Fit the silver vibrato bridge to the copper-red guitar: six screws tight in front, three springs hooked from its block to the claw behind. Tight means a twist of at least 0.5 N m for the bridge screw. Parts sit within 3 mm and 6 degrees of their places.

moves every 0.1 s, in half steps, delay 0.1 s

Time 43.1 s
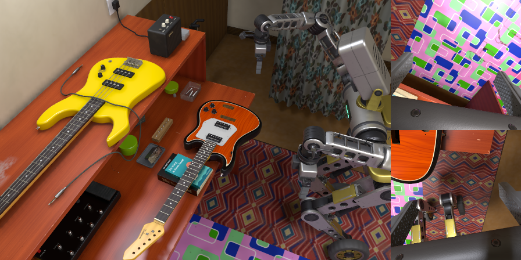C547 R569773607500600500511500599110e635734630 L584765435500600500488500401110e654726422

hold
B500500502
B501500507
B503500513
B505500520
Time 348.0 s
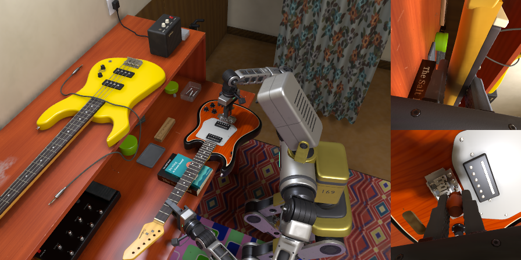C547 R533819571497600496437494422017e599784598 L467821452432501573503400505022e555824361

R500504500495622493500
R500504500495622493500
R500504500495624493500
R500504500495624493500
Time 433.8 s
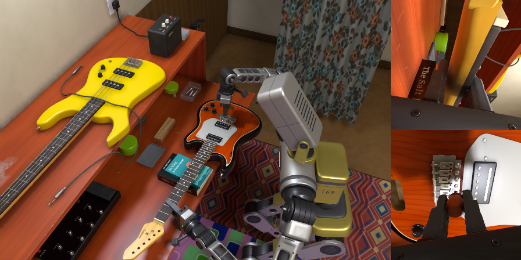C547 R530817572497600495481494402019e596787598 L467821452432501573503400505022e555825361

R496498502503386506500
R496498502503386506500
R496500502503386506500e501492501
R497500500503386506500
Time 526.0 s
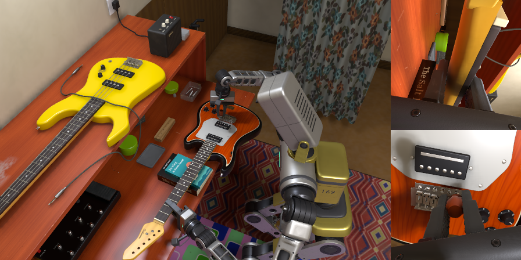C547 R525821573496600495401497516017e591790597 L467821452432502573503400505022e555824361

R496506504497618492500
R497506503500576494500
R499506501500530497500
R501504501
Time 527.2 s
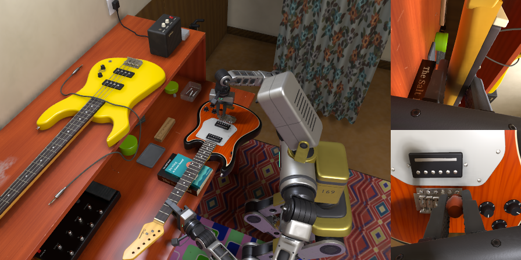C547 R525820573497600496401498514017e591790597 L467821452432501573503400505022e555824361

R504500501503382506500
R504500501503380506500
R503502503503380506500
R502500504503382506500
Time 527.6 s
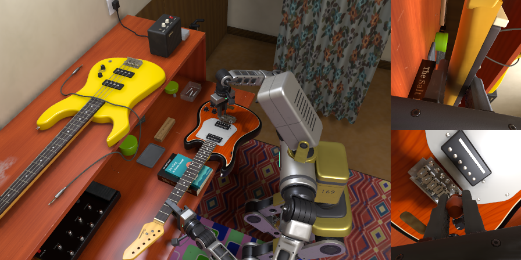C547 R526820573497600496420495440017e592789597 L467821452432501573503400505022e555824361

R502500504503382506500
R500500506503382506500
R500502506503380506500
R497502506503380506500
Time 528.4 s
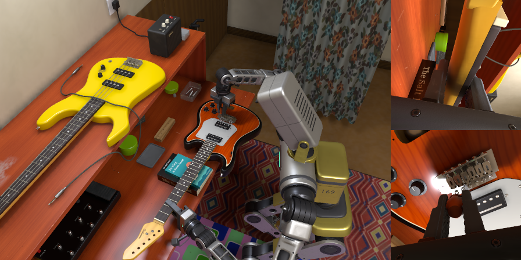C547 R526820575497600495583500444017e593789597 L467821452432501573503400505022e555824361

R494500500503380506500
R493500499503380506500
R494500497503382506500
R494500497503382506500
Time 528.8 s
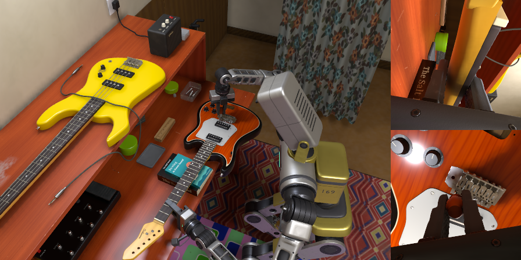C547 R525820575497600495595504530017e592789597 L467821452432501573503400505022e555824361

R497500497503382506500
R497500497503382506500
R497504494503380506500
R497506494504396504500
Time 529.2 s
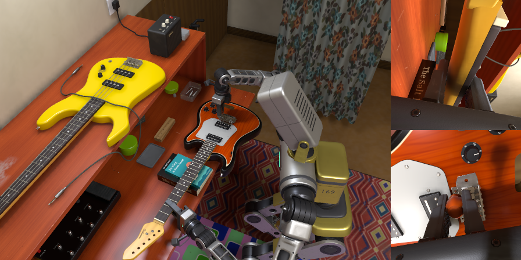C547 R524820575497600495546506588017e591790597 L467821452432501573503400505022e555824361

R499506499501480501500
R500506503497570497500
R502506504497612494500
R502506504495622493500
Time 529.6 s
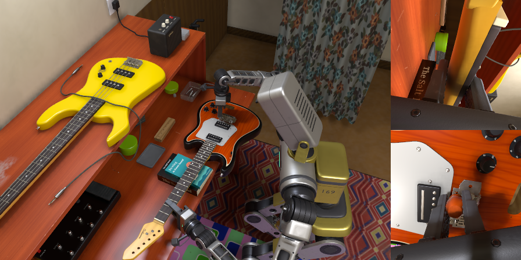C547 R524821574497600496508505600017e590790597 L467821452432501573503400505022e555824361

R504506504495624493500
R506506503497624494500
R504506501497624494500
R506506500495624493500
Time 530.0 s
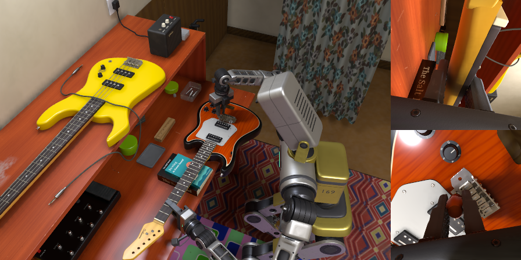C547 R525821576497600496588505548017e592789597 L467821452432501573503400505022e555824361

R504506498497624494500
R506506497497624494500
R504506496497624494500
R504504496498624493500
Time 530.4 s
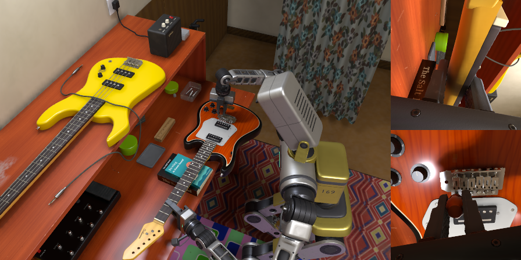C547 R526821576497600495596502472017e593788597 L467821452432501573503400505022e555824361

R503504494497624494500
R500504494497624494500
R500504494498624493500
R498504493498624493500
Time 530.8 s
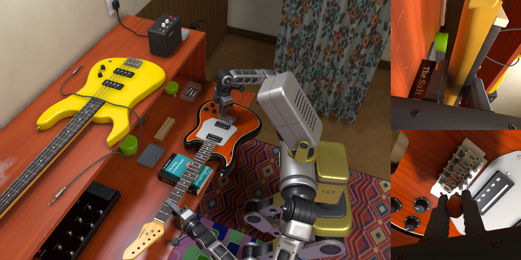C547 R527821575497600495527496404017e594788597 L467821452432501573503400505022e555824361

R497504494498624493500
R496504496498622493500
R496504496498624493500
R494504497498624493500
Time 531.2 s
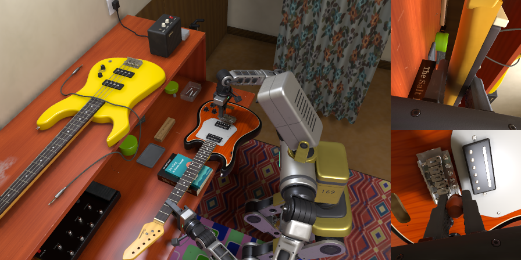C547 R526821573497600495442494419017e593789597 L467821452432502573503400505022e555824361

R494504497498624493500
R494504500497624492500
R494504500497624492500
R494504503497624492500
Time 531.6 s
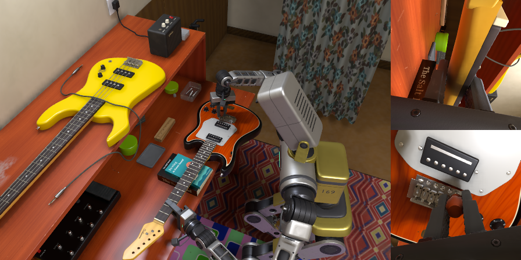C547 R525821573496600495400496495017e592790597 L467821452432502573503400505022e555824361

R494504503497624492500
R496504504497616492500
R497504503497574494500
R499504501500530497500
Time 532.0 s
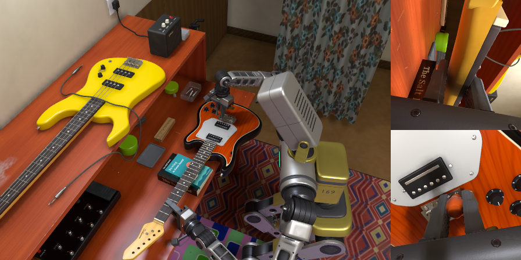C547 R524821573496600495432501573017e591791597 L467821452432502573503400505022e555824361

R500504500500508497500
hold
R501504501500494497500
R503498500501454501500
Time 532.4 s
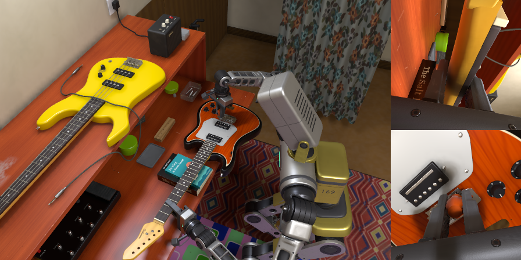C547 R524821573496600495441502580017e591791597 L467821452432502573503400505022e555824361

R504494498503406503500
R506494497503384506500
R504498498503382506500
R504500498503382506500
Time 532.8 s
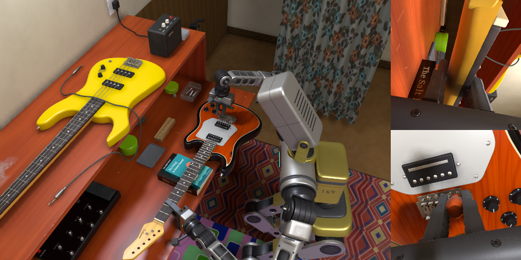C547 R525821573497600495406499535017e591790597 L467821452432501573503400505022e555824361

R504500501503382506500
R504500501503382506500
R504500501503380506500
R503502503503380506500
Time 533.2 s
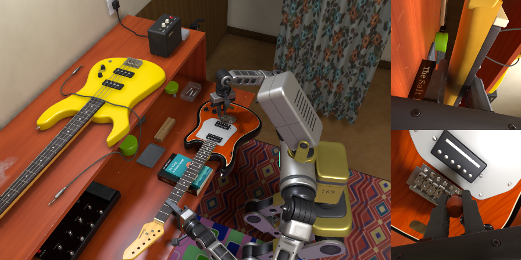C547 R526820573497600495414495449017e592789597 L467821452432501573503400505022e555824361

R502500504503382506500
R500500506503382506500
R500500506503382506500
R500500506503382506500
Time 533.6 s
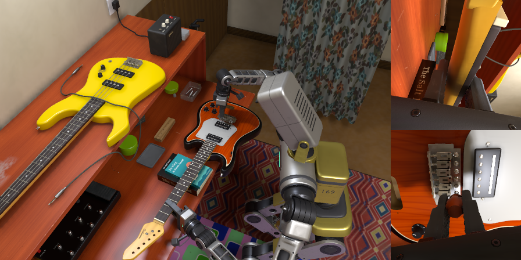C547 R526821574497600495486495401017e593789597 L467821452432501573503400505022e555824361

R497500506503380506500
R496500504503380506500
R494500503503382506500
R496500502503382506500
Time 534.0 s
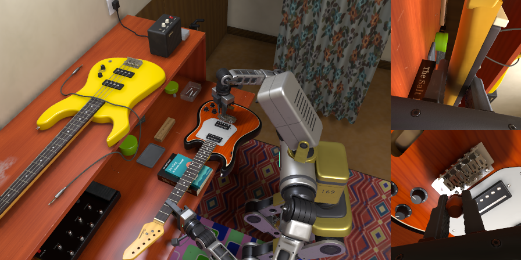C547 R526821575497600496569499428017e593789597 L467821452432501573503400505022e555824361

R496502502503382506500
R494502500503380506500
R493500499503380506500
R494500497503382506500
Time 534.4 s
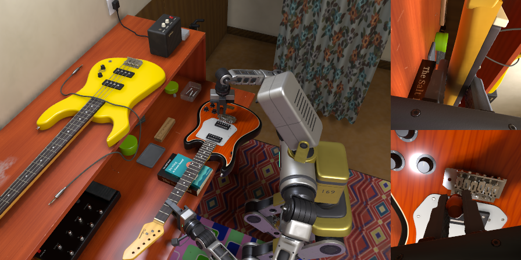C547 R525821576497600496600503508017e592789597 L467821452432501573503400505022e555824361

R494500497503382506500
R496500496503382506500
R497500497503382506500
R498502496503380506500
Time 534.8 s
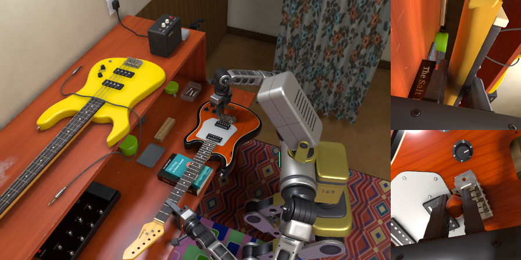C547 R524821575497600495556506583017e591790597 L467821452432501573503400505022e555824361

R498506496504396504500
R499506499501480501500
R499506501498568496500
R500506503497608494500
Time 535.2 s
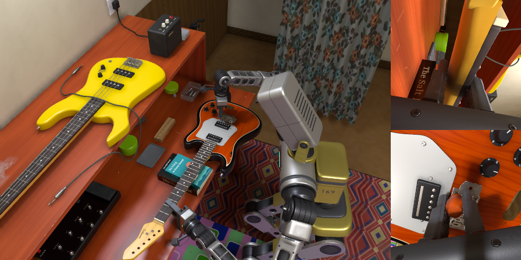C547 R524821574497600496500504600017e591790597 L467821452432501573503400505022e555824361

R502504504497618494500
R503504503497620494500
R503504503497620494500
R504504501497620494500
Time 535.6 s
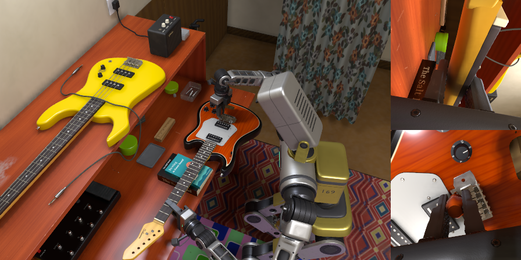C547 R524821575497600496573505568017e591790597 L467821452432501573503400505022e555824361

R504504501497622494500
R503504500497620494500
R504504498497620494500
R504504498497620494500
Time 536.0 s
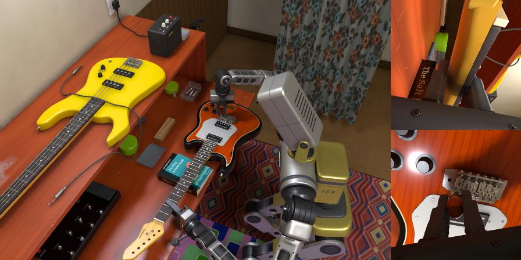C547 R525822576497600495599502488017e593789597 L467821452432501573503400505022e555824361

R503504497498620493500
R503504497498622493500
R501504496498622493500
R501504496498620493500
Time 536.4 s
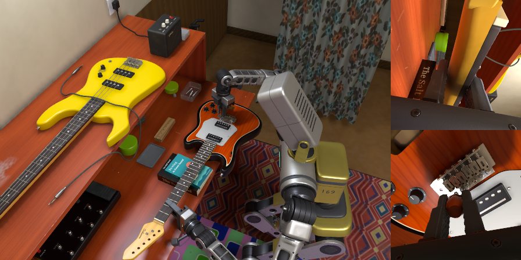C547 R526822575497600494554497416017e594788597 L467821452432502573503400505022e555824361

R501504496498620493500
R498504496500620492500
R498504496500620492500
R497504497498620493500
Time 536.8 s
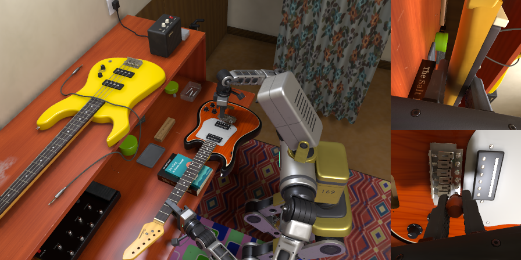C547 R526822574497600495471494405017e594788597 L467821452432502573503400505022e555824361

R497504497498620493500
R497504497497620492500
R496504499497620492500
R496504499497618492500
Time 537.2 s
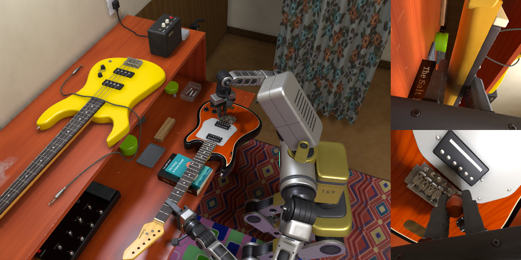C547 R526822573496600495408494462017e593789597 L467821452432501573503400505022e555824361

R496504502497614492500
R497504500498586493500
R499504501498558493500
R500504500498544496500
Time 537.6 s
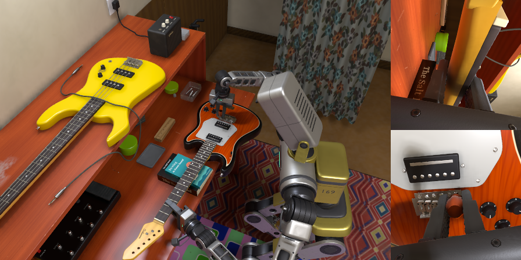C547 R524822573496600496407498536017e591790597 L467821452432502573503400505022e555824361

R500504500498538496500
R500504500498524496500
hold
hold
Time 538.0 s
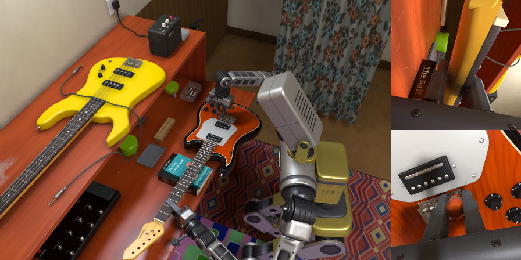C547 R524822573496600495418499557018e591790597 L467821452432502573503400505022e555824361

R501498501
R500488500500504497500
R485464489502494504500e479494499
R468446476506482514500e466486499
